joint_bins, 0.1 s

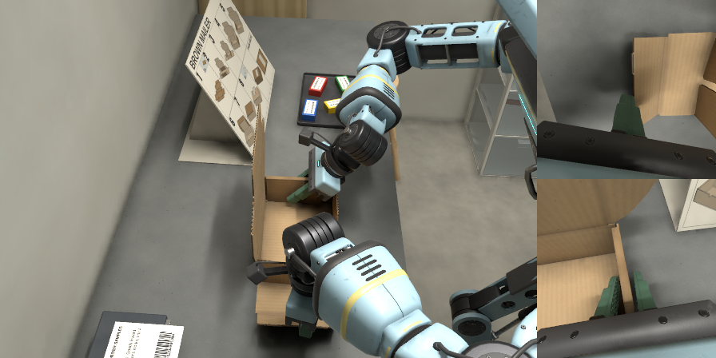R joints 99 30 -93 111 31 -86 81, 551 -119 27, 62 -10 -77, 2 -99 15, 23. L joints 107 46 -86 100 81 -89 41, 517 244 59, 0 3 -100, -24 -97 -3, 0. Torso joints 398. Base. Camera 544 815 901, 5 -74 -67, -100 -7 1

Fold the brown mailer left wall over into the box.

128 128 128 128 128 128 128 53 128 124 129 126 129 127 135 0 128 128 128 128
